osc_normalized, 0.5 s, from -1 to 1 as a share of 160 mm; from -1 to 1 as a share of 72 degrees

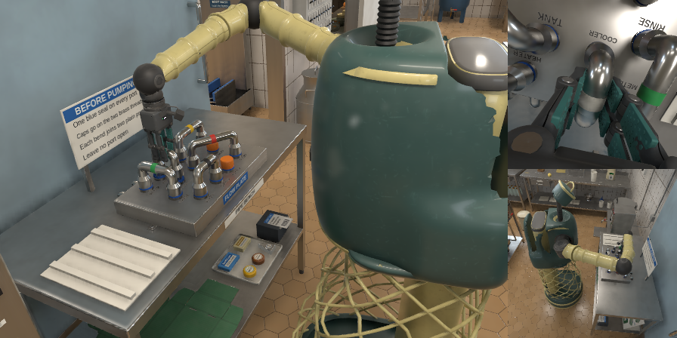R 666 -80 143, -1 0 -100, 18 98 0, 27. Base. Camera 51 925 750, 27 -81 -51, -96 -28 -6

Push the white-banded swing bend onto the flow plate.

[0.001, -0.004, -0.107, 0.000, 0.000, 0.000, 0.71, 0.000, 0.000, 0.000]
